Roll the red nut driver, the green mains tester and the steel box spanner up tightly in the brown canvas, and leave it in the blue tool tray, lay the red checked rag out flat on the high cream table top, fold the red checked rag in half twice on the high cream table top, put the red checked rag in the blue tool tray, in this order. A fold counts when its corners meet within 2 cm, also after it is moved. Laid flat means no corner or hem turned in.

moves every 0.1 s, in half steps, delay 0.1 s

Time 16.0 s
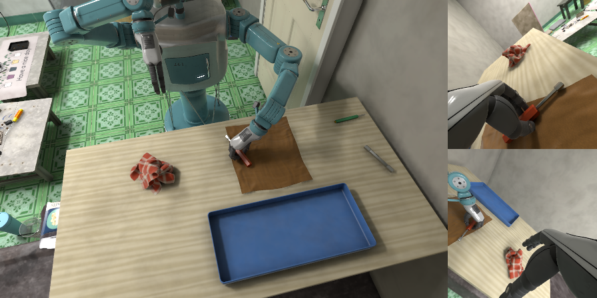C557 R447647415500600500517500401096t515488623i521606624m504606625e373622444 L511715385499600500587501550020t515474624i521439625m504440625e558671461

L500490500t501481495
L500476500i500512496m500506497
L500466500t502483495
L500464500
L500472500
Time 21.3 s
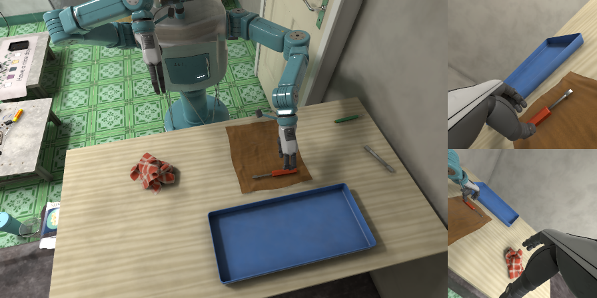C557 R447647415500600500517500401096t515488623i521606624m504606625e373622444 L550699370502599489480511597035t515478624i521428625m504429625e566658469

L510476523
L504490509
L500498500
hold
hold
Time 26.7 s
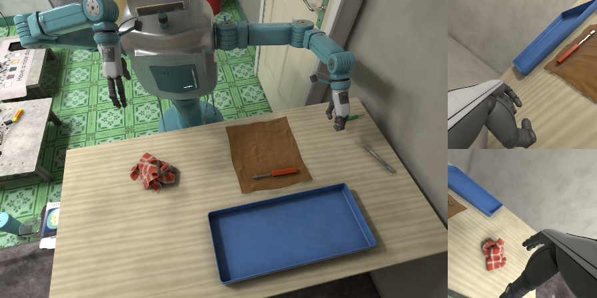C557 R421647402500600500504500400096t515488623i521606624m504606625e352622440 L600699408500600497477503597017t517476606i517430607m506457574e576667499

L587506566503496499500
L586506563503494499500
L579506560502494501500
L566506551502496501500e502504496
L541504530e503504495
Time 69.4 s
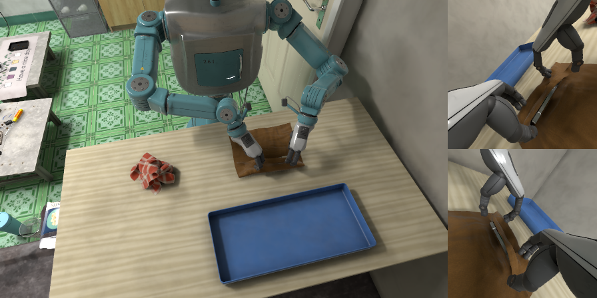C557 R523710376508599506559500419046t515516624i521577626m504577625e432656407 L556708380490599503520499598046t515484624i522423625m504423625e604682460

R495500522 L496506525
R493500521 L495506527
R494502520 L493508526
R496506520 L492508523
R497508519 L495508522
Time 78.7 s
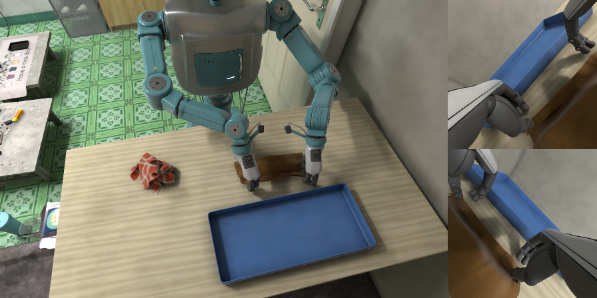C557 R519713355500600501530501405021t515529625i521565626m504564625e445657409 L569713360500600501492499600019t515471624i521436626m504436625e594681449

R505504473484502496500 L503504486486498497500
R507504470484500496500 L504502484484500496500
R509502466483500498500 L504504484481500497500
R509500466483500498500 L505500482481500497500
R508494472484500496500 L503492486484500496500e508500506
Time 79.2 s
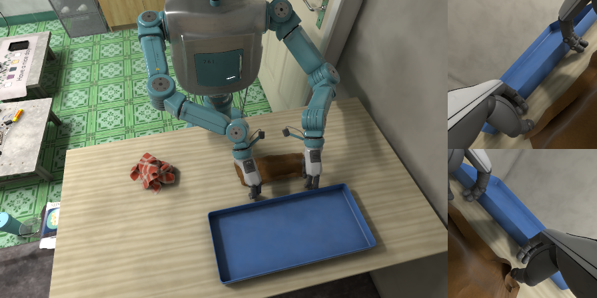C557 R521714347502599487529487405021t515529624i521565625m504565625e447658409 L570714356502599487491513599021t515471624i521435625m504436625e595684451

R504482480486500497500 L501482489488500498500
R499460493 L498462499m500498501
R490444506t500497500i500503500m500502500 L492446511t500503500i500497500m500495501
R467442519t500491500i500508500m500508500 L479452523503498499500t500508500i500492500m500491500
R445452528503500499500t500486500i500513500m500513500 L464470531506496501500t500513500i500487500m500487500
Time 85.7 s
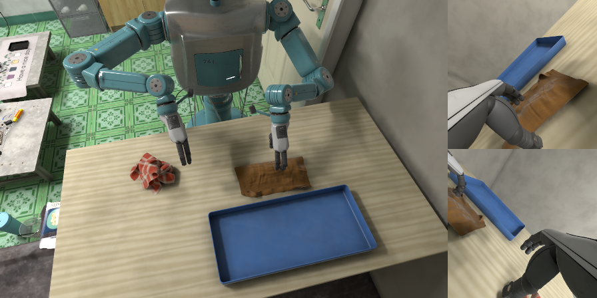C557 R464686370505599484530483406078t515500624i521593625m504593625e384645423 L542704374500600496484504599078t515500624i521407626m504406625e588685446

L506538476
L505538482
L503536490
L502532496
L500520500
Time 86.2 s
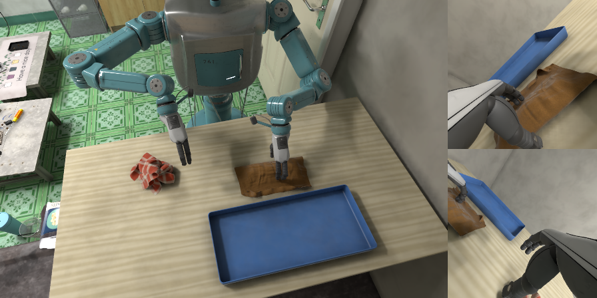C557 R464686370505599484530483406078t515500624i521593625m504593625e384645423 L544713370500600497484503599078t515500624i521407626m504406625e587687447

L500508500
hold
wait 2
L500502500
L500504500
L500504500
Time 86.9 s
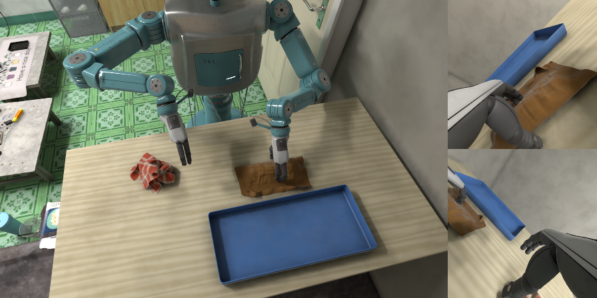C557 R464686370505599484530483406078t515500624i521593625m504593625e384645423 L544715370500600497484503599078t515500624i521407626m504406625e587688448

L500504500t500495500i500504500m500505500
hold
Li500504500m500505500
Lt500494500i500504500m500505500
Li500504500m500505500
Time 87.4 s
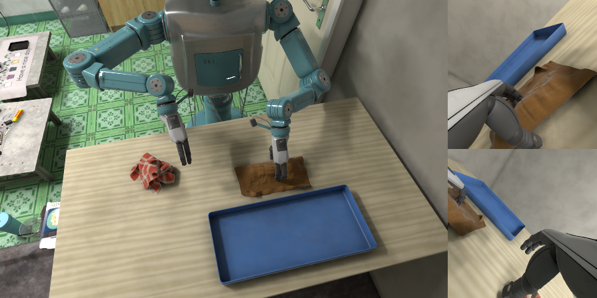C557 R464686370505599484530483406078t515500624i521593625m504593625e384645423 L544715370500600497484503599072t515498624i521411626m504412625e586688448

Lt501494500i500504500m500505500
Lt501494500i500504500m500505500
Lt500494500i500504500m500505500
Lt500494500i500504500m500505500
Lt500493500i500505500m500505500
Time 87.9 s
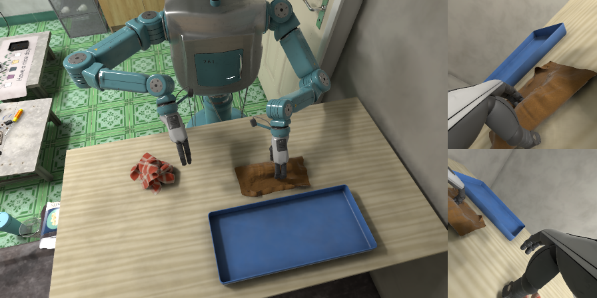C557 R464686370505599484530483406078t515500624i521593625m504593625e384645423 L544715370500600497484503599060t515494624i521417626m504420625e586688448

Li500505500m500505500
Lt500493501i500505500m500505500
Li500505500m500505500
Lt500494500i500505500m500505500
Li500506500m500506500
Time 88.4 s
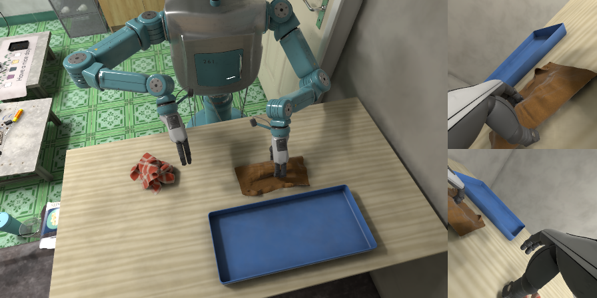C557 R464686370505599484530483406078t515500624i521593625m504593625e384645423 L544715370500600497484503599050t515490625i521425626m504426626e586688448

L500504500i500506500m500506500
Li500506500m500507499
Lt500493500i500506500m500507499
Li500507499m500507499
Lt501498500i500507499
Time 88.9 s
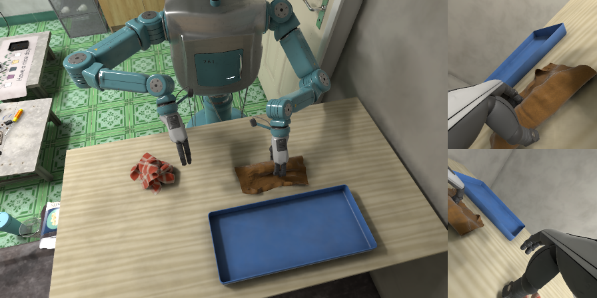C557 R464686370505599484530483406078t515500624i521593625m504593625e384645423 L543715370500600497484503599043t515490624i521432626m504432626e586688448

Li500507499m500501499
Li500506500
Li500506500
Li500506500
Li500508499
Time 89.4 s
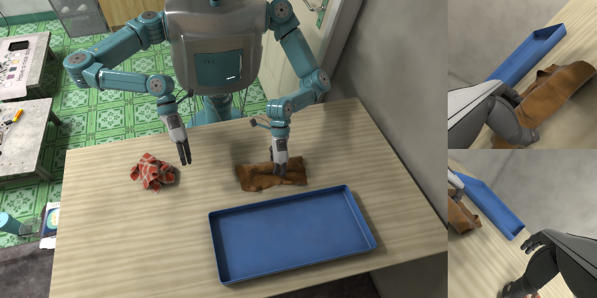C557 R464686370505599484530483406078t515500624i521593625m504593625e384645423 L544715370500600497484503599040t515490624i521438626m504433625e586688448

Lt500496500i500504499
Lt501488499i499508497m500502499
Lt501480498i499511496m500505499
Lt502475497i499514495m500507498
Lt502477496i499513495m500506498
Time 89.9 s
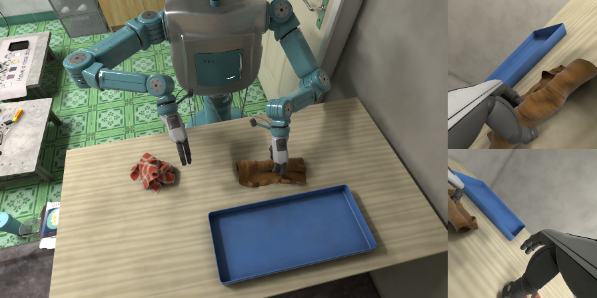C557 R464686370505599484530483406078t515500624i521593625m504593625e384645423 L543715370500600497484503599029t515484624i521444625m504437624e586688448

Lt502479496i499514495m500505499
Lt502479496i499515495m500504500
Li499515495
Lt502482496i499515495m500504499
L500504500t502481496m500504499
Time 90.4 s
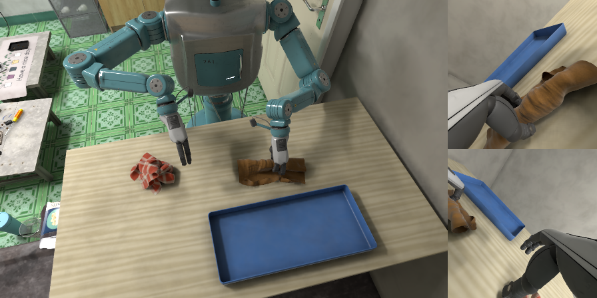C557 R464686370505599484530483406078t515500624i521593625m504593625e384645423 L543715370500600497484503599020t514478624i520445625m504442624e586688448

Li500516494m500504499
Lt502480496m500504499
Lt502479496i498517494m500505499
hold
Lt503478495i497517494
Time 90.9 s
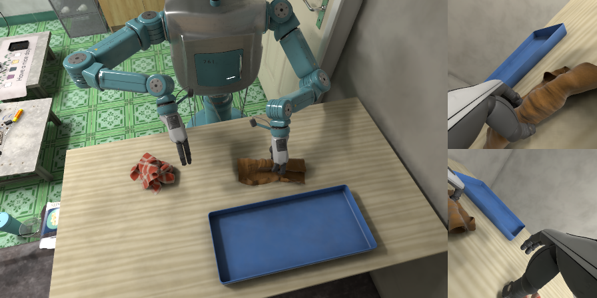C557 R464686370505599484530483406078t515500624i521593625m504593625e384645423 L543715370500600496484503599019t514479624i520446626m504444624e586688448

Li501518493m500505498
hold
Lt503477495i500518493
hold
Lt502476494m501506498
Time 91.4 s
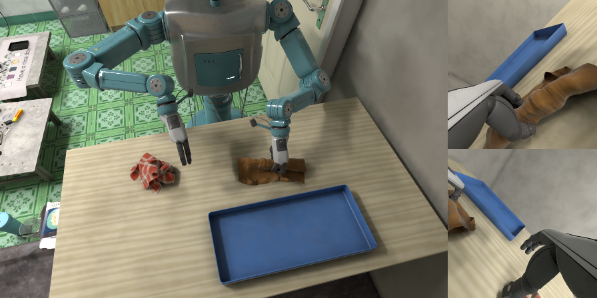C557 R464686370505599484530483406078t515500624i521593625m504593625e384645423 L544715370500600496484504599018t514480624i526448626m504444624e586688448

Lt503475494
Lm500507498
hold
Lt504474494
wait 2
Lm501508497
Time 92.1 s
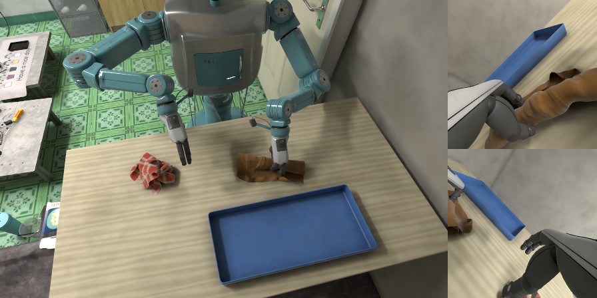C557 R464686370505599484530483406078t515500624i521593625m504593625e384645423 L543715370500600496484504599018t512480624i528450626m504445625e586688448

hold
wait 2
L500492500
L503482499
L505468494498498499500t505477495i492513494m499507497
L509460487496498498500t505484497i494507497m499503499
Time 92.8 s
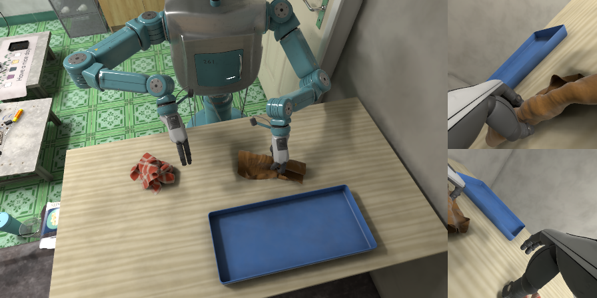C557 R464686370505599484530483406078t515500624i521593625m504593625e384645423 L544713370500600497484503599013t511478624i526453625m505448624e586688448

L511452483496498498500t505485498m500502500
L514450482496498498500t504483497i498509496
L514450482496498500500t503481497i498511496m500503499
L515450481496498500500t503479495i497512495m500504498
L515452481t504477495i497513495
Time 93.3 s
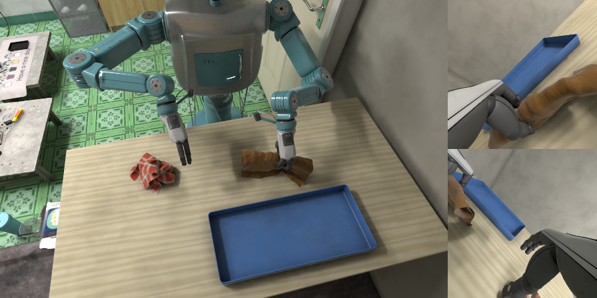C557 R464686370505599484530483406078t515500624i521593625m504593625e384645423 L547701365501600493482507598013t513478625i523451625m504448625e586683444

L511456483498496499500t504475494i498515494m500505498
L506472489t504474493i499515493
L502490496498500499500t504473493
Lm501504498
hold
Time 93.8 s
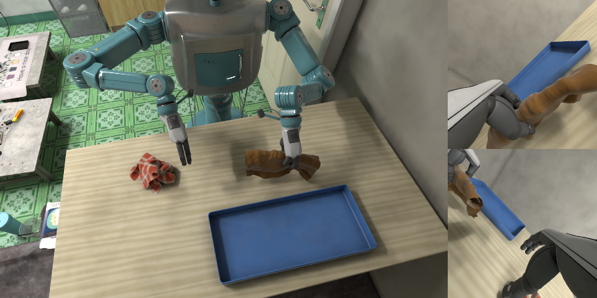C557 R464686370505599484530483406078t515500624i521593625m504593625e384645423 L549694362502600492480509598012t513478625i520451625m504450624e586678441

hold
hold
hold
hold
L502500501
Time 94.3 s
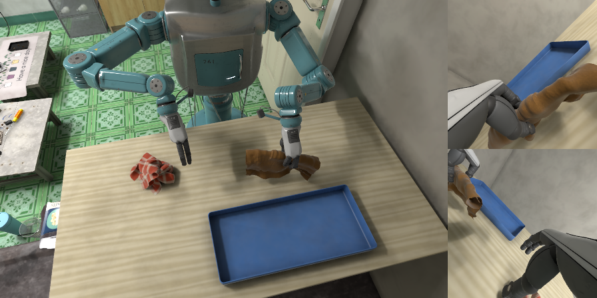C557 R464686370505599484530483406078t515500624i521593625m504593625e384645423 L549694362502600491481509598012t513478625i520451625m505450624e586678441

hold
hold
hold
hold
hold
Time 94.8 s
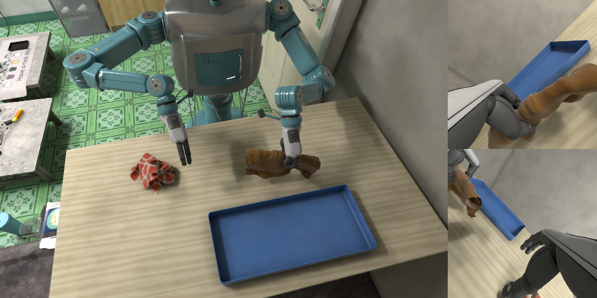C557 R464686370505599484530483406078t515500624i521593625m504593625e384645423 L549694362502600491481509598012t513478625i520451625m505450624e586679441

hold
hold
L516494482497492501500
L534492461497484501500
L545490449496482498500
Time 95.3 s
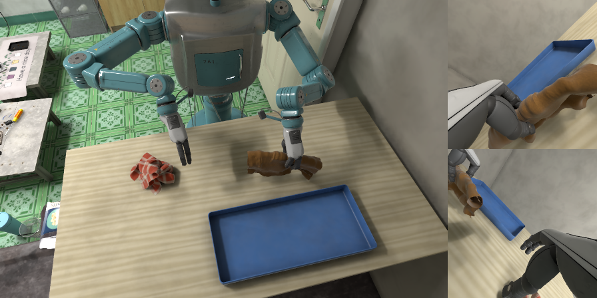C557 R464686370505599484530483406078t515500624i521593625m504593625e384645423 L551693360502600490477510597012t513478625i520451625m505450624e586678441

L548492446496480498500
L548490444495478497500
L546492443494480499500
L539496439495486497500e480470478
L532502440495492497500e475470478
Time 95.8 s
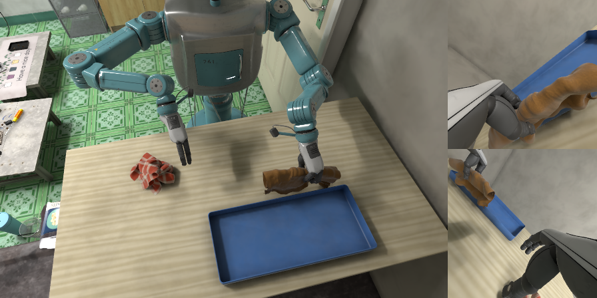C557 R464686370505599484530483406078t515500624i521593625m504593625e384645423 L565691343505599488460513591012t513478625i520452625m505450624e580671435

L522512441493496496500e470478480
L514520447493500496500
L508534459493500496500
L503542472492500498500
L503544481492500498500
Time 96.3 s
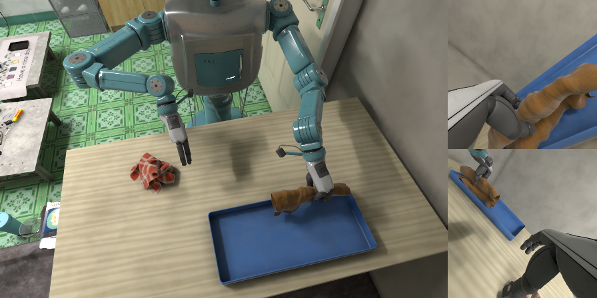C557 R464686370505599484530483406078t515500624i521593625m504593625e384645423 L568697332508598483458518589012t513478625i520451625m505450624e574667431

L504540480491502495500
L504536475489500494500
L504530471488500493500
L504526471488500493500
L507524470488500496500
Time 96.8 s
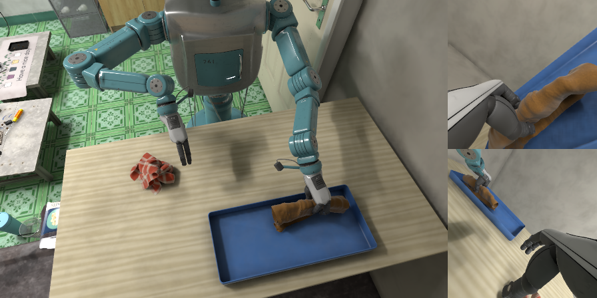C557 R464686370505599484530483406078t515500624i521593625m504593625e384645423 L570707325512596475460528587012t513478625i520451625m505450624e569670431

L505520473490500497500
L504516480491500495500
L505516482491500495500
L504512484493500496500
L501506489
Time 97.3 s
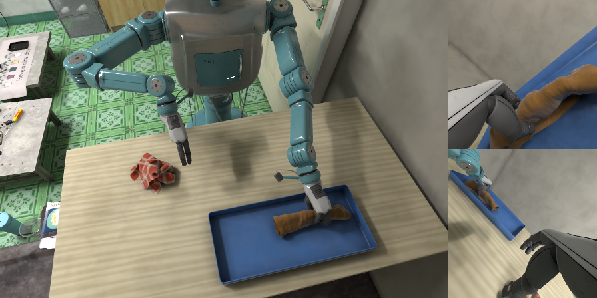C557 R464686370505599484530483406078t515500624i521593625m504593625e384645423 L571712319515593467461536585012t513478625i520451625m505450624e561668428

hold
hold
hold
hold
Lt504477494i500511495m500501499
L501504503t503490498i501493501m499488502
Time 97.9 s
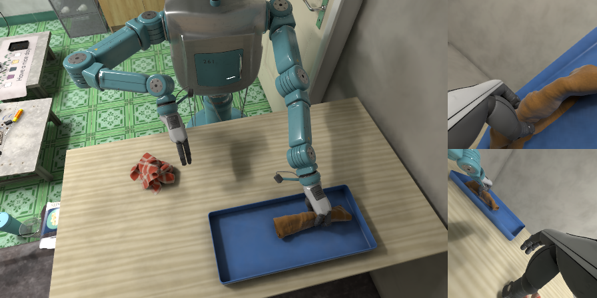C557 R464686370505599484530483406078t515500624i521593625m504593625e384645423 L571712318516593466461537584012t513478625i520451625m505450624e557666427

Lt503506500i501477502m499474502
L499500502t502513500i500468501m500472500
L499498502t501517500i499477499
Lt501515499i499486498m500491499
L501504503t501512499i500495499m500497500
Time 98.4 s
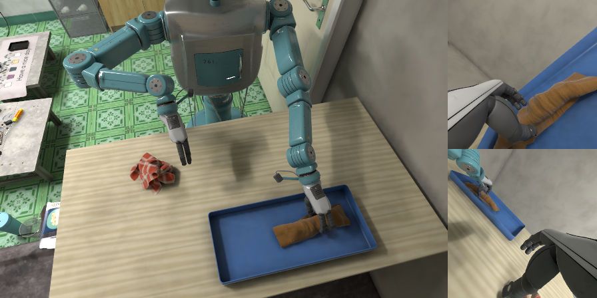C557 R464686370505599484530483406078t515500624i521593625m504593625e384645423 L571711318516593466461537584049t515485624i521421626m504419625e559667427

Lt501510499i500498500
L498506504
Lt500507500
L501506503t500506501
L501504503t500505501
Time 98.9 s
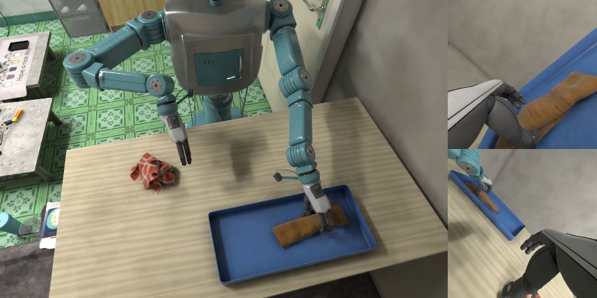C557 R464686370505599484530483406078t515500624i521593625m504593625e384645423 L571711319516593466461537584058t515491623i521418626m504418625e561668428

hold
L499506502t500503501
L499506502
L498504504t500503501
L499494506t500502500
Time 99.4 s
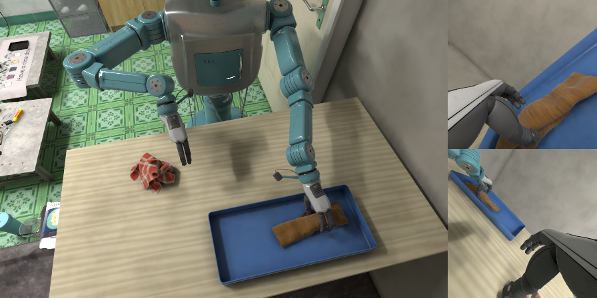C557 R464686370505599484530483406078t515500624i521593625m504593625e384645423 L570710319516593466461537584058t515491625i521418626m504418625e562669428

L498482508
L497468510
L493460512t500498500
L491458518500502500500t500497500
L485460528502504501500t500497500
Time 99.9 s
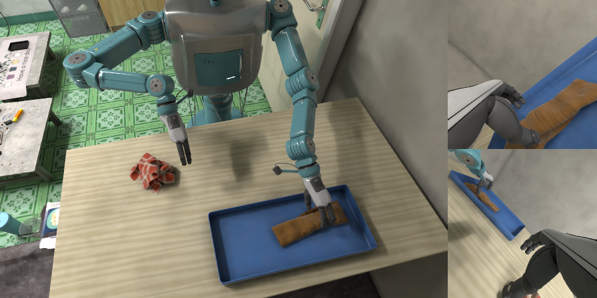C557 R464686370505599484530483406078t515500624i521593625m504593625e384645423 L569704322516593466461537584059t515492625i521418626m504418625e567671430

L475460548505508503500e551510520
L465460567510512503500
L459458578513514505500
L457458581513516505500t500499500
L457456581513516505500
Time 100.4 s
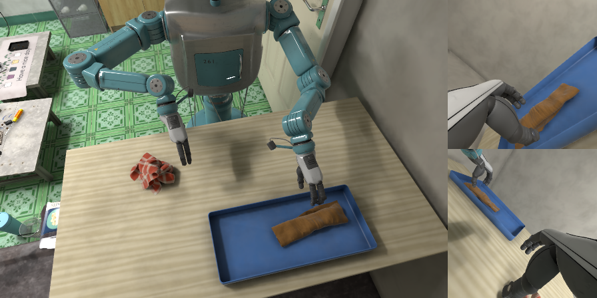C557 R464686370505599484530483406078t515500624i521593625m504593625e384645423 L561693337511595471468531590057t515490625i521418626m504418625e579674436

L457460581513516505500
L463464571512514504500
L470470557510510503500e516490504
L482482534508506502500
hold
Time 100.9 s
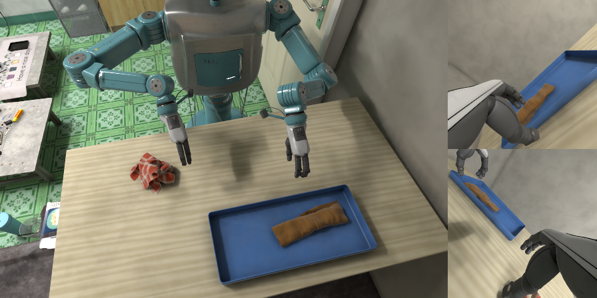C557 R464686370505599484530483406078t515500624i521593625m504593625e384645423 L552684355505598478478522595056t515489625i521418626m504418625e586674440

hold
hold
hold
L514508473494498499500t500498500i500502500m500503500
L528516447487496495500t500496500i500505500m500505500
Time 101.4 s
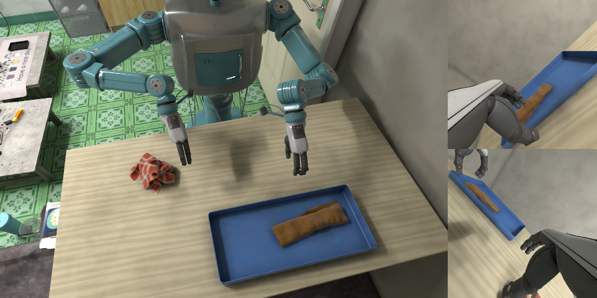C557 R464686370505599484530483406078t515500624i521593625m504593625e384645423 L552684355505598479479521595056t515489625i521418626m504418625e587674439

L539524426482494495500m500505500
L546526416478492495500t500496500i500505500m500505500
L549528411476492494500t500496500i500504500
L550528409475492491500t500496500
L550528409475492491500t500496499i500504499m500502499
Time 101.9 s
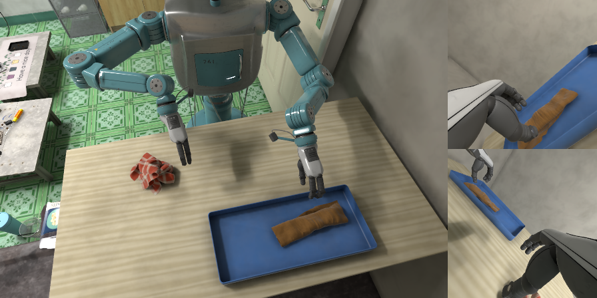C557 R464686370505599484530483406078t515500624i521593625m504593625e384645423 L563690335511593464474538589043t515483625i521425626m504425625e583675438

L549528411476492494500t500498500i500501500m500501500
L541528422478494495500
L532528440482496495500i500499500
L520530461488498496500
L511532474
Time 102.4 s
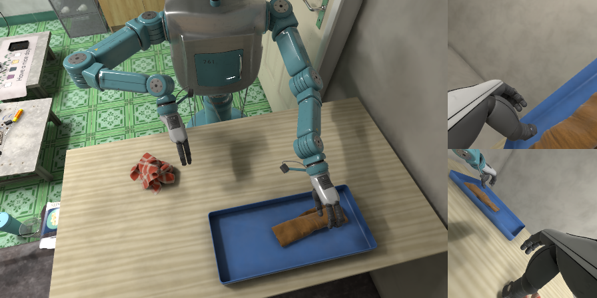C557 R464686370505599484530483406078t515500624i521593625m504593625e384645423 L574697315518585450472553580040t515481625i521426625m504426625e571672431

L507534483
L504532488
L503520495
L501506498
hold
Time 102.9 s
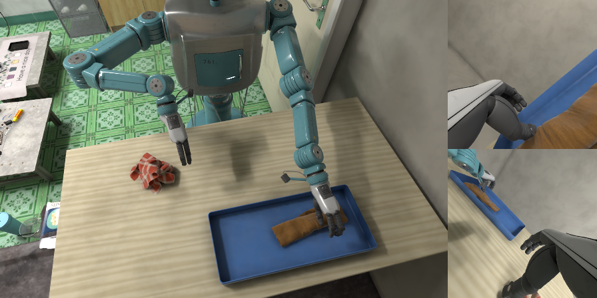C557 R464686370505599484530483406078t515500624i521593625m504593625e384645423 L575704311518584448472555579040t515481625i521426625m504426625e561667428

hold
L500502500
L500504500
L500504500
L500504500
L498504504
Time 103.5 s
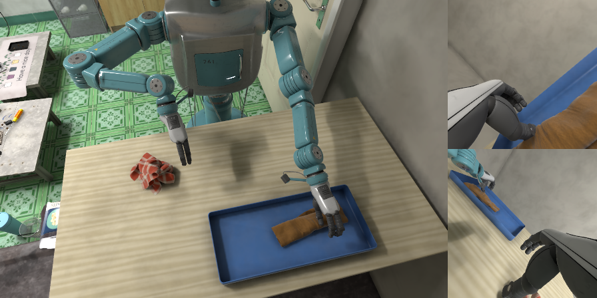C557 R464686370505599484530483406078t515500624i521593625m504593625e384645423 L575704311518584448472555579040t515481625i521426625m504426625e560667428

L495504509
L496506516
L494504520
L494506520t499501499
L493506517
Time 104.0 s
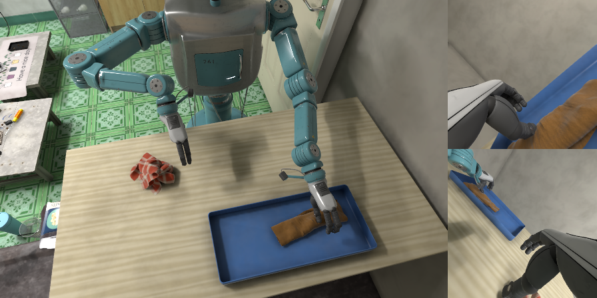C557 R464686370505599484530483406078t515500624i521593625m504593625e384645423 L574705315518584448472555579038t516479625i521426625m504426625e567673431

L493506517t499503500
L492504519t499505500
L494506520t500505501
L495506518t500506501
L497496514t500506501
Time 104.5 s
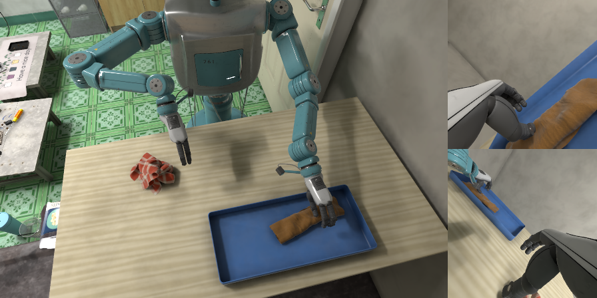C557 R464686370505599484530483406078t515500624i521593625m504593625e384645423 L572706320518584448472555579037t515479624i521426625m504426625e572679435

L498480508t500505501
L498468504t500501500
L500462504t500498500
L499470502
hold
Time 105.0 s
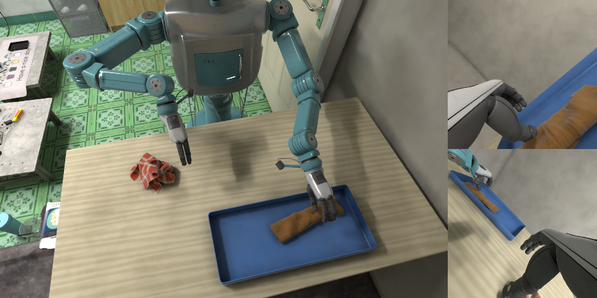C557 R464686370505599484530483406078t515500624i521593625m504593625e384645423 L572700322518584448472555579041t515483625i521426625m504426625e575679436

hold
L500500500t500499500
hold
L499498502
L497480514
L492464528t500498500i500502500m500502500
L488462539504508500500t500495499
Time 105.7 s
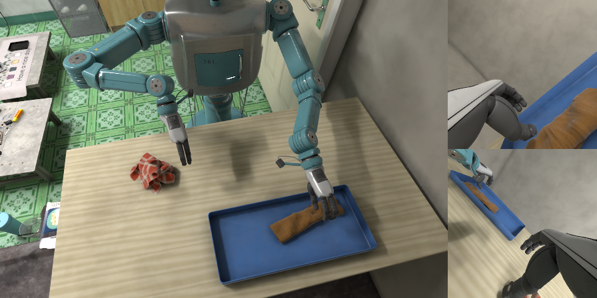C557 R464686370505599484530483406078t515500624i521593625m504593625e384645423 L571697322518584448472555579040t515481625i521426625m504426625e576679437

L482472543510516498500t500498500i500501500
L480482542514524498500
L479488541516530499500
L478492543517534498500
L477492544517534498500
